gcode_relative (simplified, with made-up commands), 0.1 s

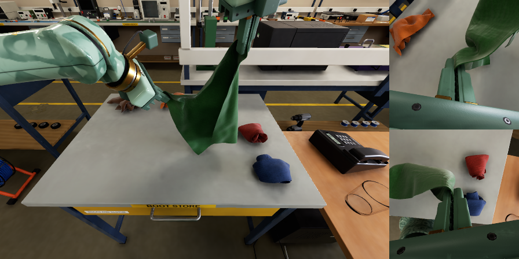R 564 -109 1179, 33 -8 -94, 36 -91 21, 2. L 559 85 1054, 57 -40 -71, -79 -49 -36, 2. Base. Head 0 43. Camera 197 0 1270, 73 0 -68, 0 -100 0

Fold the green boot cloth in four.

T1 G91 G1 X3.5 Y-3.1 Z-2.5 A-1.3 B-0.4 C3.1 S0.6
T2 G91 G1 X3.4 Y3.3 Z4.3 A1.9 B0.3 C-0.7 S0.0
